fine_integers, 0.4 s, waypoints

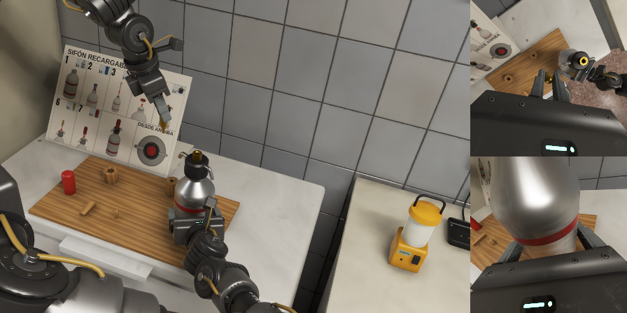R 562 -24 76, 55 77 -31, 81 -58 0, 96. L 547 75 315, 32 -12 -94, -37 -93 0, 16. Base. Camera -7 -607 842, 62 52 -58, 69 -72 10
56198,-2414,7623,-19399,-9929,-14106,9584,54674,7461,31530,29828,-5652,5263,1621,0,0,0

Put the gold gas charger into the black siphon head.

56253,-2473,7630,-19420,-9903,-14099,8600,55944,-1030,33097,29155,-7520,5212,1037,-3,0,-6
